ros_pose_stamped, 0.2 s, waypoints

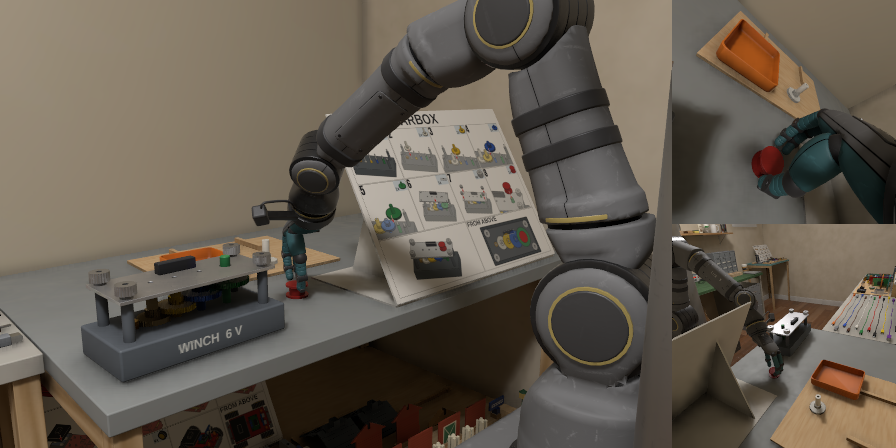R 525 -25 28, 4 -5 -100, 89 -45 5, 38, tips 13 13 105, 20 63 106, 5 62 106. Base. Camera -160 508 290, 73 -65 -20, -67 -75 -1
pose: {position: {x: 0.5251, y: -0.0249, z: 0.0282}, orientation: {x: 0.852, y: 0.523, z: 0.004, w: 0.029}}
gripper: {position: 0.0375}
thumb: {thumb_x: 0.0131, thumb_y: 0.0126, thumb_z: 0.1046}
index: {index_x: 0.0203, index_y: 0.0632, index_z: 0.1057}
middle: {middle_x: 0.0054, middle_y: 0.0622, middle_z: 0.1057}
base: {forward: 0.0000, left: 0.0000, turn_left: 0.000}

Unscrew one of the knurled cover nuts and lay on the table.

pose: {position: {x: 0.5134, y: -0.0087, z: 0.0660}, orientation: {x: 0.824, y: 0.567, z: 0.004, w: 0.025}}
gripper: {position: 0.0329}
thumb: {thumb_x: 0.0131, thumb_y: 0.0166, thumb_z: 0.1046}
index: {index_x: 0.0203, index_y: 0.0615, index_z: 0.1057}
middle: {middle_x: 0.0054, middle_y: 0.0616, middle_z: 0.1057}
base: {forward: 0.0004, left: -0.0002, turn_left: 0.001}
